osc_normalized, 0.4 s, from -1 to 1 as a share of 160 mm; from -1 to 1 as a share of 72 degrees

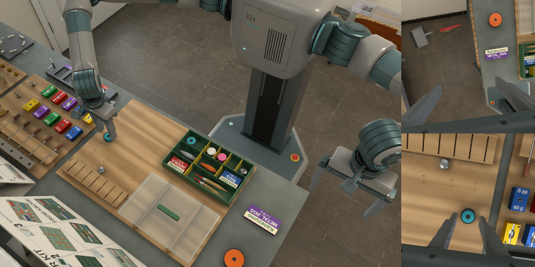R 591 -347 46, 0 0 -100, 1 -100 0, 52. L 494 421 258, 0 0 -100, 0 -100 0, 128. Base. Camera 975 352 1053, -46 -34 -82, -57 82 -1

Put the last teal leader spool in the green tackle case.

[0.002, -0.002, -0.047, 0.000, 0.000, 0.000, 0.19, 0.000, 0.000, 0.000, 0.000, 0.000, 0.000, -1.00, 0.000, 0.000, 0.000]
